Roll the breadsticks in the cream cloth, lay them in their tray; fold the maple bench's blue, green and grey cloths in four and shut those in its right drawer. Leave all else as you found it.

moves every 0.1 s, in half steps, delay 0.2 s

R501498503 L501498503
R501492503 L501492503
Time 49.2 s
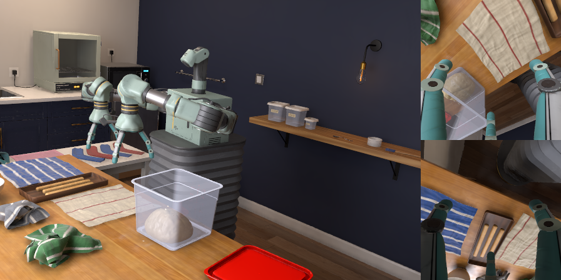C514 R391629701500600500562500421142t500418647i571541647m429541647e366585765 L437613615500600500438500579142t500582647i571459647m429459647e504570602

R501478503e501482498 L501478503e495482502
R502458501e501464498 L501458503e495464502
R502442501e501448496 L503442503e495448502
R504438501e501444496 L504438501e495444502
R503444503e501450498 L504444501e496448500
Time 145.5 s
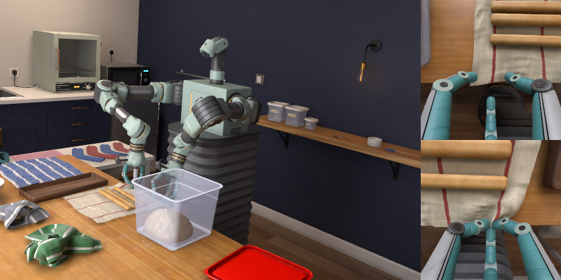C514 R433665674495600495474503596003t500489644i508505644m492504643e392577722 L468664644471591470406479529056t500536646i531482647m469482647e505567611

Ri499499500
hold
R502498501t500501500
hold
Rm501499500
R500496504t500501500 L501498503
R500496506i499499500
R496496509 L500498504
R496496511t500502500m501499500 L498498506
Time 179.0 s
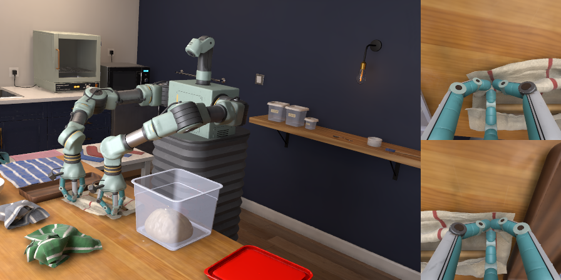C514 R384665629502600503458498591001t500491644i508502643m492505644e387581693 L426665605502600503400502509004t500511643i508496642m492496642e487571598

Li494503497m506503497
L499498497t500495498
Li493503497m507503497
L498498499
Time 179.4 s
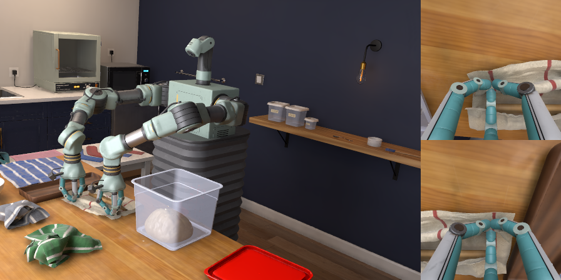C514 R384665629502600503458498591001t500491644i508502643m492505644e387581693 L426665605502600503400502509003t500511644i508497642m492496643e486571598

L500498500
Lt500495498m508504496
hold
hold
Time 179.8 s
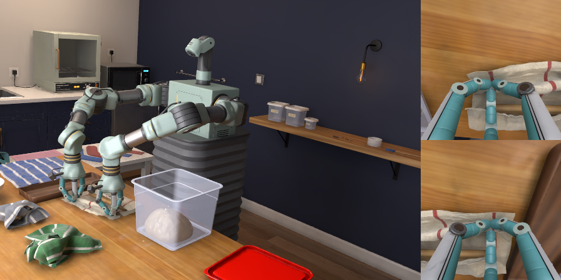C514 R384665629502600503458498591001t500491644i508502643m492505644e387581693 L426665604502600503400502509002t500511644i508497643m492496643e486571598

Lt500494498i492503497
Li492503496
Lt500494497
Lt500493497i491504495m509505495
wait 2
R502492505 L502492501
R505486509 L501484503498498499500m510505495
R507478509497498501500 L503476503497496501500
R508470512497496501500 L504470506
R508464512497496501500 L506466507497496501500
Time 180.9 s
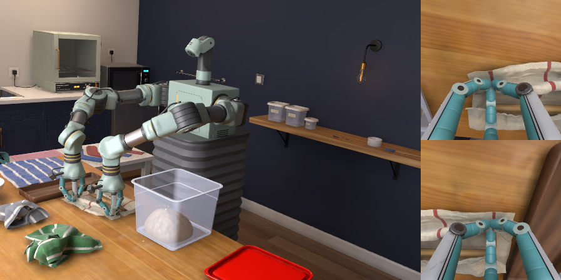C514 R384665629502600503458498591001t500491644i508502643m492505644e386580694 L426664604502600502400502509002t500510645i508496644m492496644e486570598

R509462514497496501500 L504464506497496501500
R511464515497496503500 L505466509497496501500
R510464517 L505466509
R512466518497498503500 L508468512497498503500
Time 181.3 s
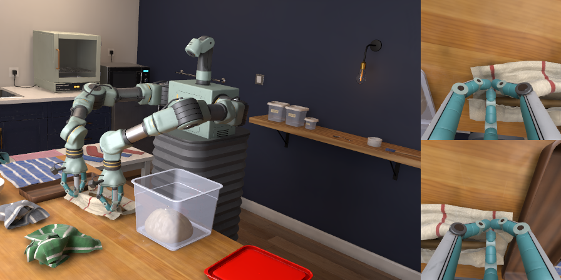C514 R386660631501600502456499590001t500491644i508502643m492505644e384576697 L426659605502600501400501507002t500510645i508496644m492496644e488566597

R513468520495500502500 L511468515
R517468522494500504500 L514468519494500504500
R518470526494500504500 L516468524494500504500
R519470527491500505500 L519472527491500505500
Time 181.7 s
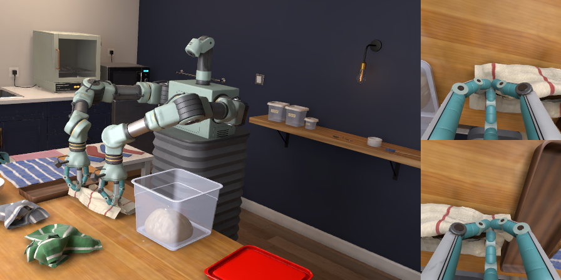C514 R387655633499600499455500589001t500491644i508502643m492505644e382571701 L427654606500600500400500506002t500510645i508496644m492496644e490562597

R521474530491500505500 L521474530491500505500
R521478530491500505500 L522478532491500507500
R520484532491500505500 L522482532491500507500e505474504
R522490532491500507500 L523490533491500507500
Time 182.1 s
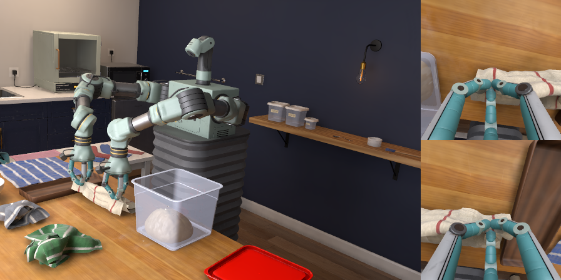C514 R390650637496600495455503589001t500491644i508502643m492505644e379567706 L429650610498600495400498506002t500510645i508496644m492496644e492557597

R523496533491500507500 L523496533491500507500
R525500534488500508500 L523500535489500506500
R525502536488500508500 L525502536488500508500
R525502536488500508500 L525502536488500508500
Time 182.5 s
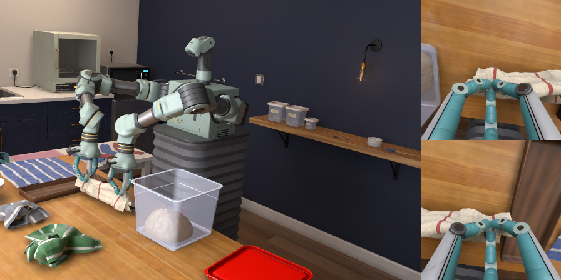C514 R393649642493599490455506589001t500491644i508502643m492505644e376565711 L433649615493599490400494506002t500510645i508496644m492496644e492554598

R523502535489500506500 L523502533488500508500
R521502530491500507500 L521502530491500507500
R516502524491500505500 L516500524491500505500
L511500515
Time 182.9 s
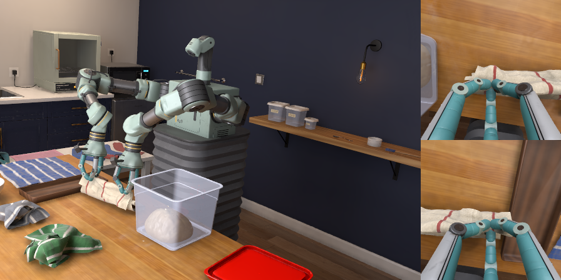C514 R396650647489598483454510588001t500491644i508502643m492505644e374565716 L436650620489598483401490506002t500510645i508496644m492496644e491552599

hold
hold
hold
hold
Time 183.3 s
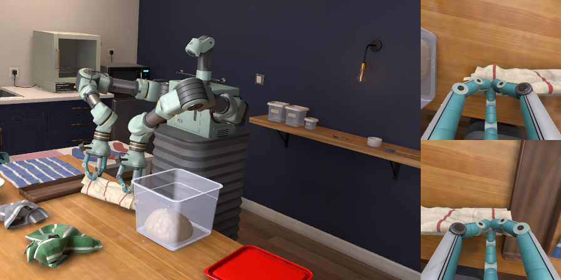C514 R397650649487597480454512588001t500491644i508502643m492505644e374565717 L437650622488597480401489507002t500510645i508496644m492496644e490552599

hold
hold
R502498501
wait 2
R505500504497500501500 L505500504499500502500
R507502509495500502500 L509502510497500503500
R511506515493500506500 L513506516493500506500
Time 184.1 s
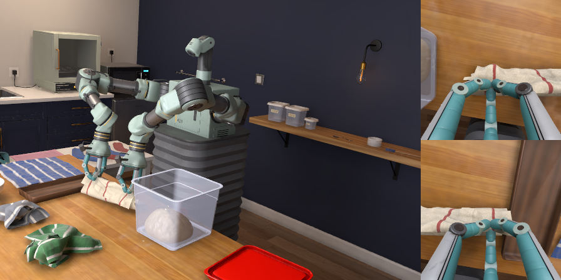C514 R397650649487597480454512588001t500491644i508502643m492505644e374565717 L437650622488597480401489507002t500510645i508496644m492496644e490552599

R513508520491500507500 L515508521491500507500
R516510524491500507500 L516510524489500506500
R518510524491500507500 L516510524489500506500
R517510522491500507500 L515512523489500506500e475502514
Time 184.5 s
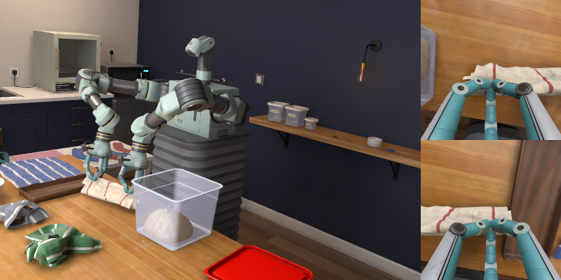C514 R399652651484596476454514588001t500491644i508502643m492504644e373566719 L439651624485596477401486507002t500510645i508496644m492496644e489552600

R515510521491500507500 L515512521491500507500
R512512518491500505500 L514512519491500507500
R511512515491500505500 L511510515491500505500
R510512513491500505500 L509512514491500505500
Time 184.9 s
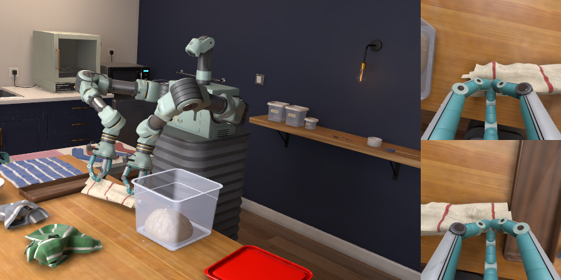C514 R401654654481594471453517587001t500491644i508502643m492504644e372568720 L441653628482594471402483508002t500510645i508496644m492496644e485553603

R510514513491500505500 L510512513493500506500
R510514513491500505500 L511514511493500506500
R511514511491500505500 L509514510493500506500
R509512510 L507514509494500504500
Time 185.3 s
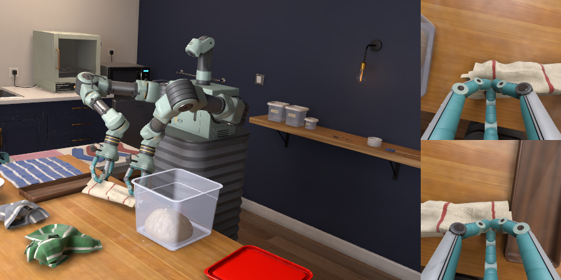C514 R402656656478592467453520586001t500491644i508502643m492504644e371571721 L442656630479592467402481509002t500510645i508496644m492496644e481555604

R508510507494500504500e502510494 L507512509494500504500
R506508507 L508510507495500502500
R506506507497500503500 L506506507495500502500
L505502504
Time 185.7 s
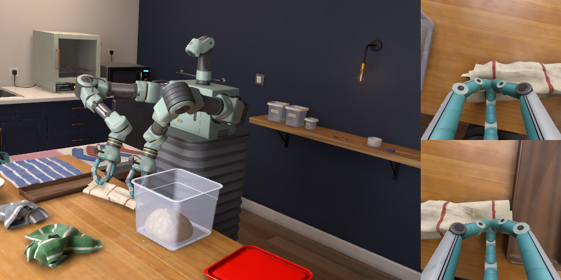C514 R403658657476590464452522585001t500491644i508502643m492504644e371573721 L443658631477590464403479509002t500510645i508496644m492496644e478558606

R503500503
R502498501499500502500
R502498501
hold
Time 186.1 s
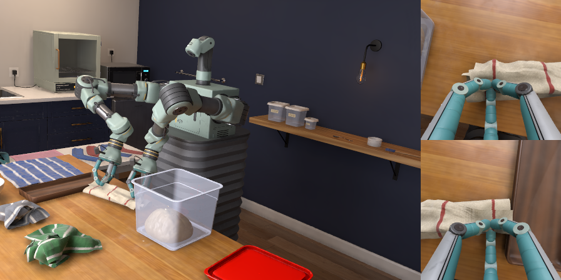C514 R403659658475589462452522585001t500491644i508502643m492504644e371573720 L443659631476589462403478510002t500510645i508496644m492496644e477558607

hold
L502498501
hold
Rt500505498i492497497m508495496 Lt500494497i492504496m509505495
Rt500504498i493498497m508496496 Lt500498499i496501499m504502498
Ri494499497m507496497 Lt500504501i504497502m496498501
Rt500500499i499501499m502499499 Lt500506502i506496503m494496502
Rt500495502i504504502m496502502 Lt500506502i507495503m494496502
Rt500494502i506505503m494503502 Lt500503501i504497502
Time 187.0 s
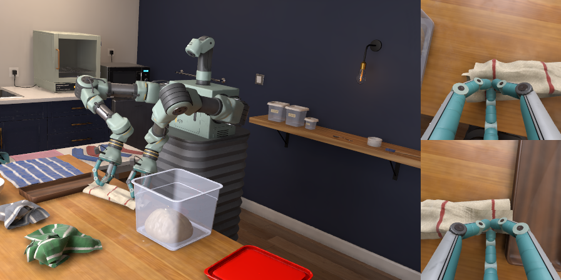C514 R403659658475589462452522585001t500491645i508502644m492504644e371573720 L443659631476589462403478510005t500512645i509495645m491495645e477558607

R502496501t500492502i508507503m491505502 Lt500503500i504498500m495497501
Ri506504502 Lm494497501
Ri503502500 L504496501t500502500m494496502
Rm495503502 Lm494496502
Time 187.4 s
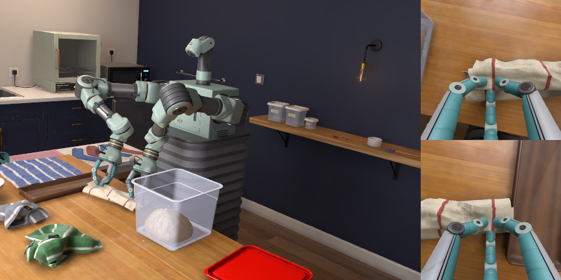C514 R403659658475589462452522585015t500483646i514508647m488507645e371573720 L443659631476589462403478510016t500517647i515492647m487493645e477558607

Rt500497500i503501500m492505502 Lt500503500i502498500m491495502
Rm492505502 L502498501m491495502
R504498501i502501500m491506502 Lm491494503
R502496501m497502501
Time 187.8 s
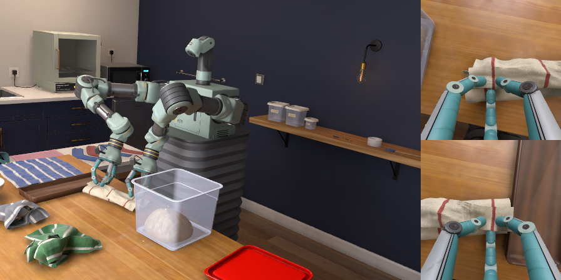C514 R403659658475589462452522585022t500480647i517509647m485509645e371573720 L443658631476589462403478510022t500520647i517490646m484491645e477558607

R502492501t500498500i502502500 L504496501t500503500i503499500m490494503
R504488501503500499500m501499500 L504492501503500499500
R505480504506500496500t500496500i504502500m499500499 L505486504506500496500t500504500i504498500m487493502
R505472504509500493500 L505480504511500494500
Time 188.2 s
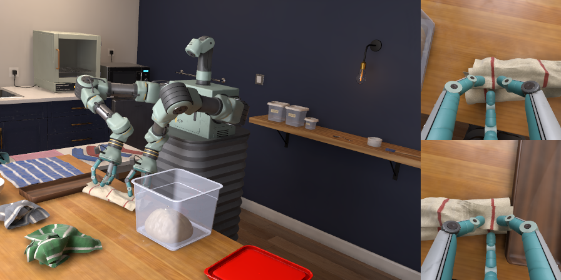C514 R403659658475589462452522585029t500478647i519511647m479513647e371573720 L443658631476589462403478510028t500522647i519489646m481489646e478557606

R505468504512500492500t500495500i504502500m497502500 L505472504512500492500t500504500i504498500m489494501
R505466504514500491500i503502500 L503466503514500491500i503498500m494496501
R506470502515500489500m498501500 L504462501514500491500t500503500m502501499
R506474496515500489500 L505458498514500491500m506503499e539466483
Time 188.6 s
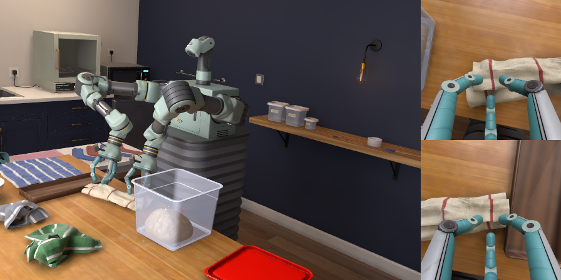C514 R404655658478592467453519586037t500473647i523513647m477513646e372568721 L444655632479592467402481509043t500527647i523487646m469482648e482554604

R509478488515500489500t500499500i501501500m499501500 L508454490514500491500i501499500e545464484
R513480479517498490500m499501500 L511450483514500491500e552462482
R518480471518498488500t500499500i501501500m498501500 L514446475516498491500t500501500i501499500e559464481
R521480463520498488500 L519442469517498490500e567464477
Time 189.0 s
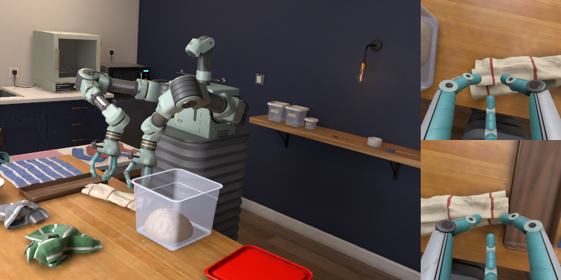C514 R404651658484596475454515587040t500471647i525514647m476514647e373565720 L444649631484595475401486507042t500529647i525486647m474484647e488548602

R526480456520498487500t500499500i501501500 L520440465517496490500t500501500i501499500m499500500
R529482453520498487500 L524438462517496490500t500501500
R531484450520498487500t500499500i501501500 L524436460516496491500t500501500i501500500
R531486450520498487500t500499500i501500500 L525436458516496491500i501500500
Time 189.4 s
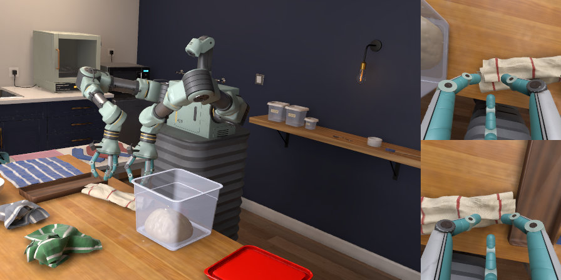C514 R408649652490599486454508588043t500470647i525515647m474515647e377563712 L447640627490598483401491505044t500530647i525485647m474485647e500542599

R531486450518498488500t500499500i501500500m499501500 L525438458514496491500t500501500i501500500
R530486452518498488500t500499500 L524442460514496491500
R529488453515498489500t500499500i501501500m499501500 L523446464513496490500t500501500i501499500m499499500
R527488459513498490500t500499500 L520450467512498492500t500501500
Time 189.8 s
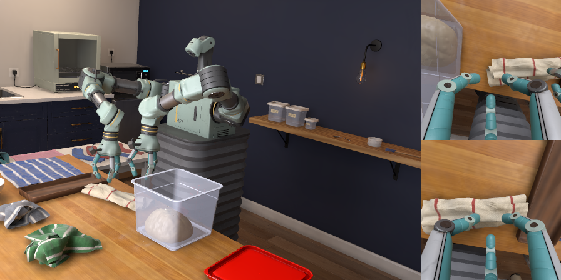C514 R413647644497600497453501588045t500469647i526515647m474515647e382563702 L451630620495600492400495502045t500531647i526485647m473485647e511539596

R522490466512498492500t500499500i501501500m499500500 L518458471509498493500t500501500i501499500m499499500
R517492472509498493500t500499500 L515464478507498494500t500501500
R512494481507498494500i501500500m499500500 L512474485i501500500
L507484494
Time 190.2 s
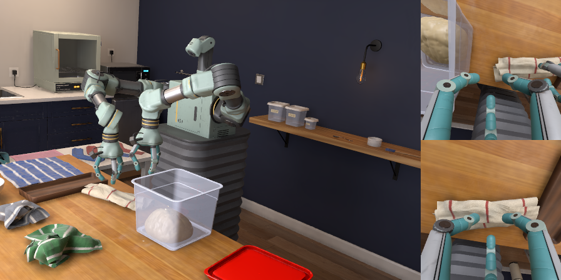C514 R417645637503600505452497588047t500468647i527516647m473516647e388563694 L455623614499600499400499500048t500532647i527484647m472484647e518537596

L502492501501500498500
hold
hold
hold
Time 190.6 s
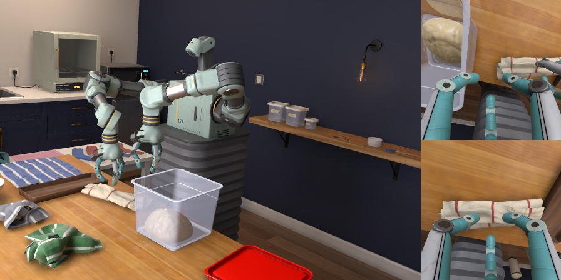C514 R418645635505600508451496587048t500468647i528516647m472516647e389564693 L456621613501600500400501500049t500532647i528484647m472484647e519536596

L501498503
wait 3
R499498504
hold
hold
R500498504502506501500t500498500i501501500m499501500
R503500503504512500500t500497500i503502500m497502500
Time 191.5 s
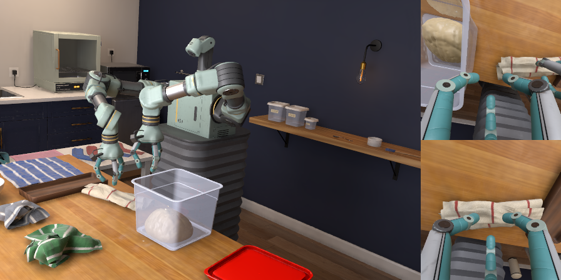C514 R418645635505600507451496587048t500468647i528516647m472516647e389564693 L456621613501600500400501500049t500532647i528484647m472484647e519536596

R503500503507518498500
R504502501509524499500t500497500i503502500m497502500
R504502501512530498500
R504502500512534498500t500497500i502501500m498501500
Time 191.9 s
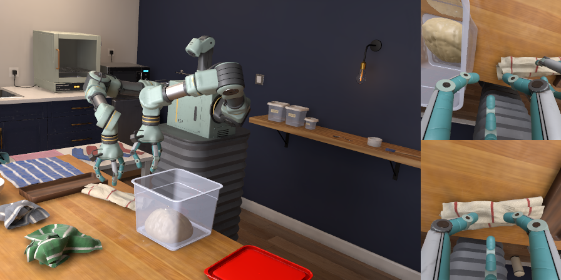C514 R418645635506599510457494590054t500465647i531518647m470518647e390565692 L456621613501600500400501500049t500532647i528484647m472484647e519536596

R506502500513536499500
R504504500514540501500t500497500i502501500m498501500
R506504500516542502500m498501500
R506506500517544500500t500497500i503502500m497502500
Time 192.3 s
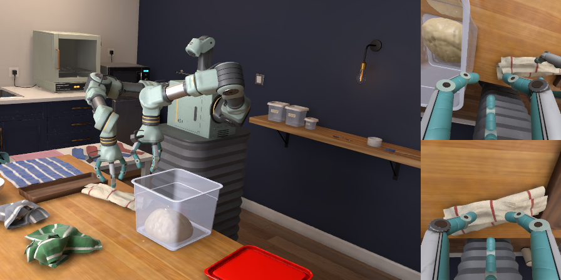C514 R419646635509598515474488596059t500462647i533519647m467519647e392566689 L456621613501600500400501500049t500532647i528484647m472484647e519536596

R506506500518544503500
R506506500518544503500t500497500i503502500m497502500
R506506500518542503500t500498500m498501500
R504506500517542505500t500498500i503501500m497501500
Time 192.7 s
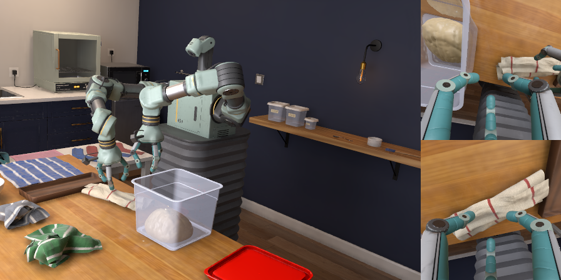C514 R420647635512597522498478597066t500459647i535521647m465520647e395568686 L456621613501600500400501500049t500532647i528484647m472484647e519536596

R506508502519540506500m498501500
R506508502519538506500t500497500i503501500m497502500
R506508502517534505500
R504508501515530506500t500497500i502502500m497502500
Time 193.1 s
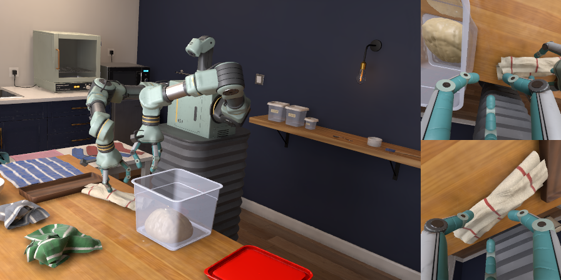C514 R421649635516594529521468592071t500457647i538522647m462522647e398571683 L456621613501600500400501500049t500532647i528484647m472484647e519536596

R504508501513526505500m498501500
R506510502511522504500t500497500i503502500m498501500
R505510504507518503500i502501500
R502510505506512502500
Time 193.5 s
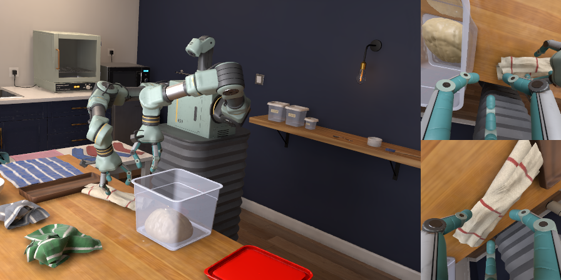C514 R422650634518592534537461584077t500453647i540523647m460523647e401573680 L456621613501600500400501500049t500532647i528484647m472484647e519536596

R502512505
R502516505
R502522505
R502526505
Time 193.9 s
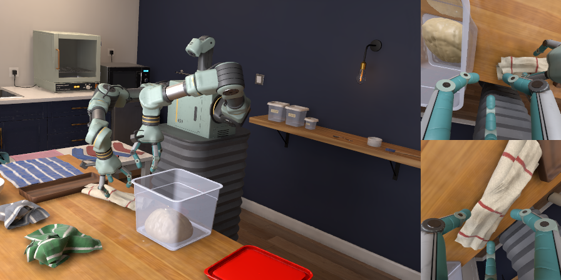C514 R422653634519591536543459580080t500452647i541524647m459524647e402575680 L456621613501600500400501500049t500532647i528484647m472484647e519536596

R502528505
R500526506
R500522506
R500518506
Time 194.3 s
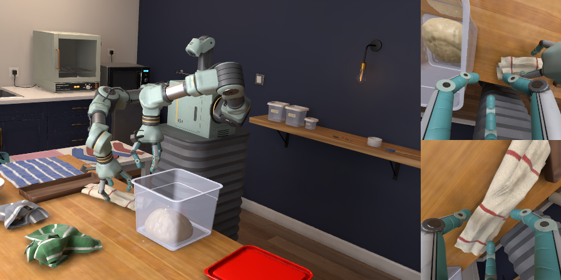C514 R422657635519591536543459580080t500452647i541524647m459524647e402579679 L456621613501600500400501500049t500532647i528484647m472484647e519536596

hold
R500504504
hold
hold
